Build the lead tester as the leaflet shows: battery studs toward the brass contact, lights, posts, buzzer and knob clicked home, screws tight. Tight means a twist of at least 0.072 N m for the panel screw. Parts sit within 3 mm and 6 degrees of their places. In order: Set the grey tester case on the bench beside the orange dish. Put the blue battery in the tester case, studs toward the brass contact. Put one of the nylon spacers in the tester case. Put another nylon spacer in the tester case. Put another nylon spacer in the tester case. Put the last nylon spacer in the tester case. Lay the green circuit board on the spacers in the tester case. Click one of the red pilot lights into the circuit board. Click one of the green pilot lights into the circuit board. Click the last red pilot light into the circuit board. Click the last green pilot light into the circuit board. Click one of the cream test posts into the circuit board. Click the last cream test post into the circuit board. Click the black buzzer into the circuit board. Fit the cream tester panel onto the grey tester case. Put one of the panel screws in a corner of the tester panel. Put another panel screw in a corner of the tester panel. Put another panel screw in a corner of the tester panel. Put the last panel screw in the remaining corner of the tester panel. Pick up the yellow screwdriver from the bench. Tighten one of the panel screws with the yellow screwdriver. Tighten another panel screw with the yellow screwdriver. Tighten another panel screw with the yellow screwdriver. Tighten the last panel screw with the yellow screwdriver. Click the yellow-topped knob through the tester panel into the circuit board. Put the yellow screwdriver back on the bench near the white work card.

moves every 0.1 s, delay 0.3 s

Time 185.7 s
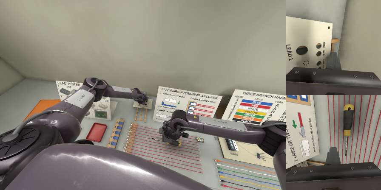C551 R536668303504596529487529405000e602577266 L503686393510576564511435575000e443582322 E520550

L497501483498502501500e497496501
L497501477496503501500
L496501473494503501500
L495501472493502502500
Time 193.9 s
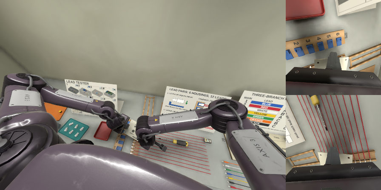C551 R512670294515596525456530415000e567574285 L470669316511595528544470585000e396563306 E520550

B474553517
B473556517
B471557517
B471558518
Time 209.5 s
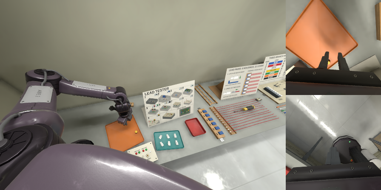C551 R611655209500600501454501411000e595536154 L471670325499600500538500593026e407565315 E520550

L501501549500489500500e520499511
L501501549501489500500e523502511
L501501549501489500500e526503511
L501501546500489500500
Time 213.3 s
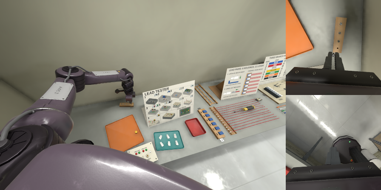C551 R611655209500600501454501411000e595536154 L473671367500600501500499600008e424566323 E520550

L502500447500501500500
L502500447
L502500447499501500500e491502495
L502500447e495502497
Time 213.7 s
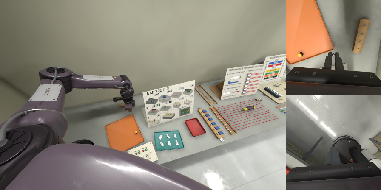C551 R611655209500600501454501411000e595536154 L474669344500600501501499600008e414566319 E520550

L502500447500501500500e497504498
L501500447e499508498
L501500447499501500500e503509500
L502500447e508510503
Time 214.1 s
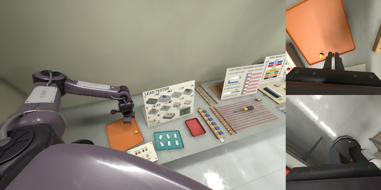C551 R611655209500600501454501411000e595536154 L476669321500600500502500600008e409567317 E520550

L502500448500501500500
L502500450500501500500
L501502457
L500504467500501500500
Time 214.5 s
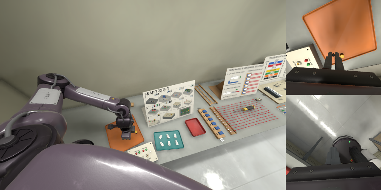C551 R611655209500600501454501411000e595536154 L477669297500600500504500600008e411571317 E520550

L500507480
L499509492
L498506498
hold
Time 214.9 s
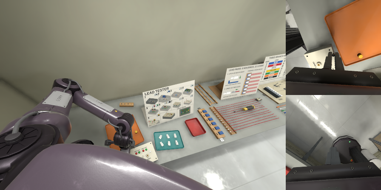C551 R611655209500600501454501411000e595536155 L477671278500600500505500600008e419580318 E520550

hold
hold
L500501500
L500503499
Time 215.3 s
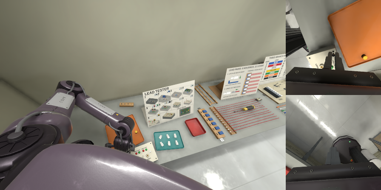C551 R611655209500600501454501411000e595536154 L477673276500600500505500600008e419581317 E520550

L499505499
L499505499
L499505500500500499500
L499505500
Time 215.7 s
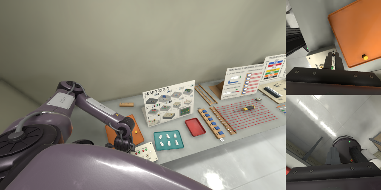C551 R611655209500600501454501411000e595536154 L478674276500600500505500600008e419581317 E520550

L499505499
L499506499
L499506499
L499503500
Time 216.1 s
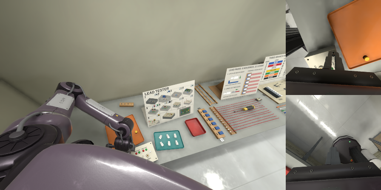C551 R611655209500600501454501411000e595536154 L478676277501600500505500600008e418582317 E520550

L499501500
hold
hold
L499500500500500500514
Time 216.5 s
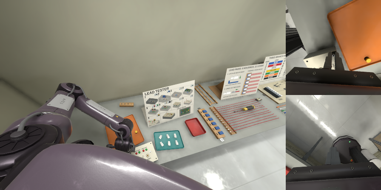C551 R611655209500600501454501411000e595536154 L478678276501600500505500600008e418583316 E520550

L499500500500500500508
hold
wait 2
L499499499
hold
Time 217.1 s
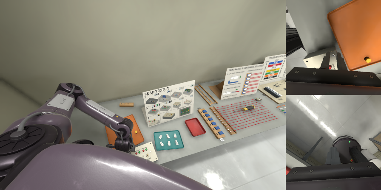C551 R611655209500600501454501411000e595537154 L478678277500600500505500600018e418583316 E520550

hold
L499496499e503496503
L499491501500500500510
L498485508
L497483516
L495489529
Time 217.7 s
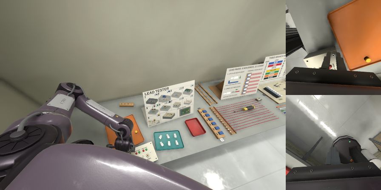C551 R611655209500600501454501411000e595536154 L478678276500600500505500600016e418582317 E520550

L494497542
L493500547
L493500548
L493500549
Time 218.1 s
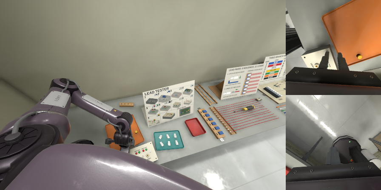C551 R611655209500600501454501411000e595537155 L477672284500600500505500600026e414576317 E520550

L493499549e494487500
L493499548
L493500548
L493500548
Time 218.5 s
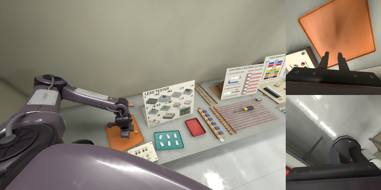C551 R611655209500600501454501411000e595537154 L474672306500600500505500600026e408570315 E520550

L493499548
L493499548
L494500549e512496508
L493500548e516496510
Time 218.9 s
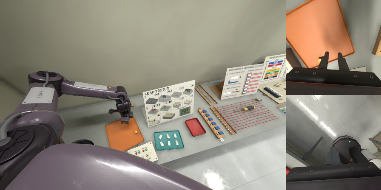C551 R611654209500600501454501411000e595536154 L471672328500600500505500600026e407567315 E520550

L493499548
L494499547
L494500544
L495503537
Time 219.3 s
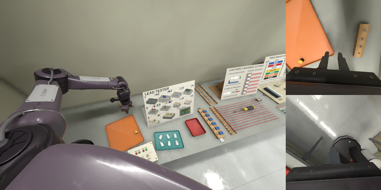C551 R611655209500600501454501411000e595536154 L469672350500600499505501600026e412565319 E520550

L496506527
L497508514
L499508504
L499505500
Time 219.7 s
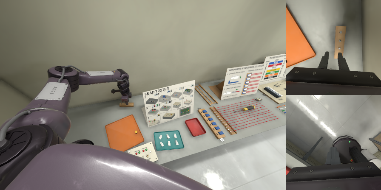C551 R611654209500600501454501411000e595536154 L466673371501600499505501600026e424567323 E520550

hold
hold
hold
L499503499
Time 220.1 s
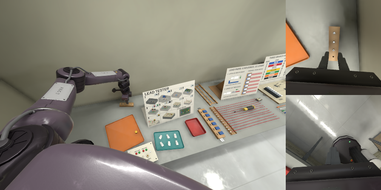C551 R611655209500600501454501411000e595536154 L466676373500600500505500600026e425568323 E520550

L499508499
L500515499
L500519499
L499516499
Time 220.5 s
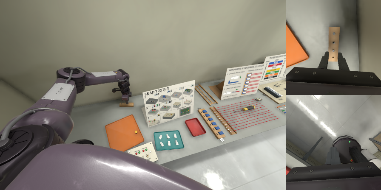C551 R611655209500600501454501411000e595536154 L466677373500600500505500600026e425569323 E520550

L499510500
L499504500
L499501498
hold
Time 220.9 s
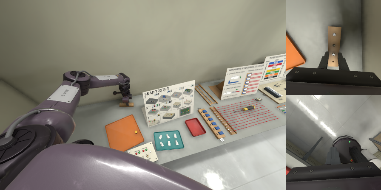C551 R611655209500600501454501411000e595536154 L466684373500600500505500600026e428573323 E520550

L499499499500500500474
hold
hold
hold
hold
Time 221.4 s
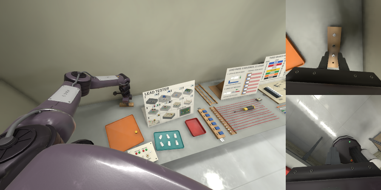C551 R611655209500600501454501411000e595536154 L466685373500600500505500600026e429574323 E520550

hold
hold
hold
hold
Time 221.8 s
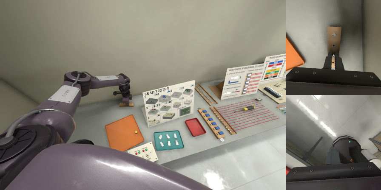C551 R611655209500600501454501411000e595536154 L466685373500600500505500600008e429574323 E520550

hold
L500495499
L500488499
L499478500
L500470497e490482501
L504469484
L508474469
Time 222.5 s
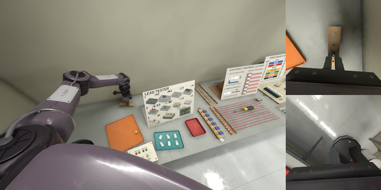C551 R611655209500600501454501411000e595536154 L466682373500600500505500600008e428572323 E520550

L511486457
L514495451
L515500449
L516500449e494501497
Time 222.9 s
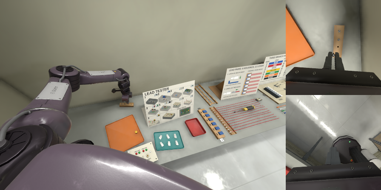C551 R611655209500600501454501411000e595536154 L468671366500600500505500600008e420565322 E520550

L515500448
L515500449
L516500449
L519500450
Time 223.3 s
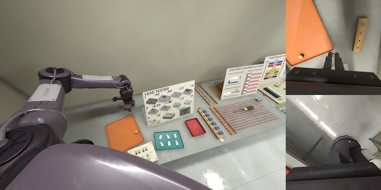C551 R611655209500600501454501411000e595536154 L476669342500600500505500600008e414566319 E520550

L524500452500501500500
L529500455e530509511
L533500459
L536499462
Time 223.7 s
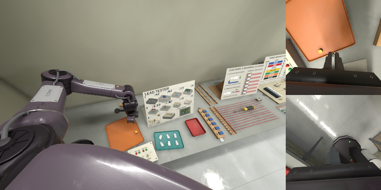C551 R611655209500600501454501411000e595536154 L483669322500600500505500600008e416569320 E520550

L538499463e550508509
L536500465e554502507
L531501470e548501503
L524503476e540497501
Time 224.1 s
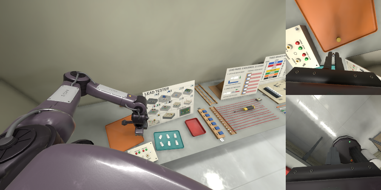C551 R611655209500600501454501411000e595537154 L497669303500600500506500600008e431574324 E520550

L513506486e523498500
L504508495e510503498
L500506499
hold
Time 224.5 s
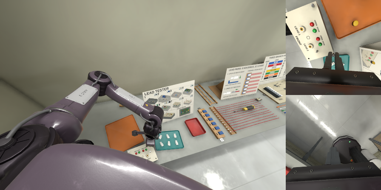C551 R611655209500600501454501411000e594536154 L511670290500600500506500600008e453574326 E520550

hold
hold
L499500499
L498502498
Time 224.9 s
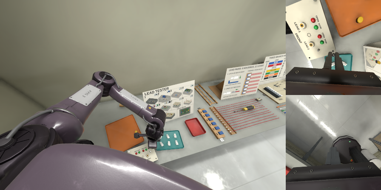C551 R611655209500600501454501411000e595536154 L513673289500600500506500600008e455575325 E520550

L498504498
L499505498
L499505499
L499505500
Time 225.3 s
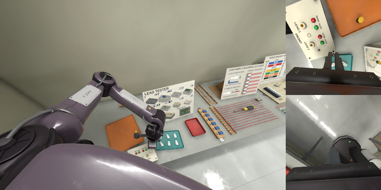C551 R611655209500600501454501411000e594536154 L513673289500600500506500600008e455575325 E520550

L499505500
L499505499
L499505499
L498505499
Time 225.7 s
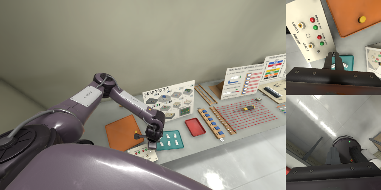C551 R611655209500600501454501411000e594536154 L513676288500600500506500600008e455577325 E520550

hold
L499500500
hold
hold
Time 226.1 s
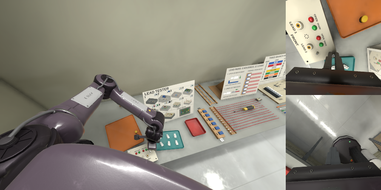C551 R611655209500600501454501411000e594536154 L513678288500600500506500600008e455578324 E520550

L499499499500500500514
L499499499500500500508
hold
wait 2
L499500500
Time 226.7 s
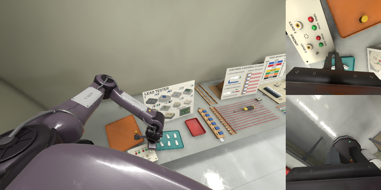C551 R611655209500600501454501411000e594536154 L513678288500600500506500600008e455578324 E520550

hold
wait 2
L499495500
L498490501500500500510
L493485507
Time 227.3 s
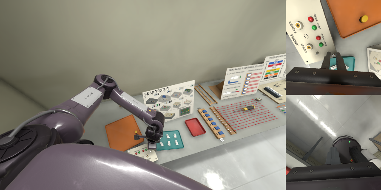C551 R611655209500600501454501411000e594536154 L513678288500600500506500600016e455578324 E520550

L486484514
L479489526
L472496534e463484504
L468500538e461484501
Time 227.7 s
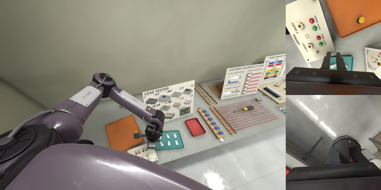C551 R611655209500600501454501411000e594536154 L511674290500600500506500600016e453576325 E520550

L467500539e462486498
L468500539e464487496
L468499539
L468500539
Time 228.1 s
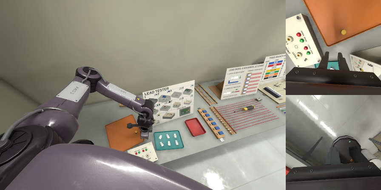C551 R611655209500600501454501411000e595536154 L501672304500600500506500600026e438569326 E520550

L468500540
L469500541
L471499542e486491495
L473499543
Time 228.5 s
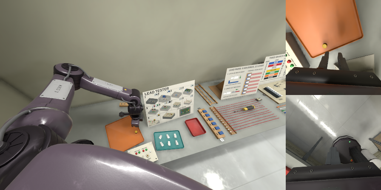C551 R611655209500600501454501411000e595536154 L485672324500600500506500600026e420563323 E520550

L475500544
L477500544
L478499545
L478499544
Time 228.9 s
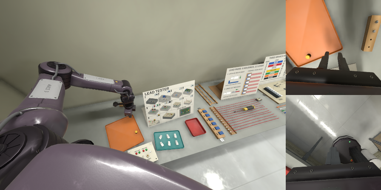C551 R611655209500600501454501411000e595536154 L474672341500600500506500600026e416561321 E520550

L479500542
L482503535
L486506526e515503506
L492508514
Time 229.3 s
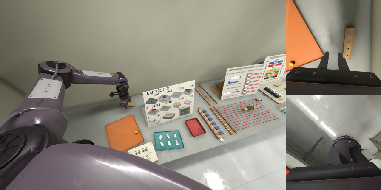C551 R611655209500600501454501411000e595536154 L464672361500600500506500600026e417560321 E520550

L498507505
L499505500
L499501499
hold
